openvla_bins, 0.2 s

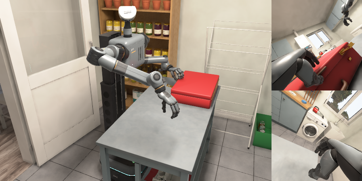R 198 128 1349, 1 90 44, 76 28 -59, 57, tips 17 10 124, 27 83 125, 6 83 125, -16 83 121. L 383 -106 2087, 40 89 -21, -39 37 85, 39, tips 17 -19 123, 26 -75 125, 6 -75 125, -15 -75 121. Base. Camera 1748, -2 -90 -44

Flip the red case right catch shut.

128 128 128 128 128 128 150 128 128 128 128 128 128 128 128 128 128 128 128 128 131 130 128 128 128 95 128 128 128 128 128 128 128 128 128 128 128 128 128 128 128
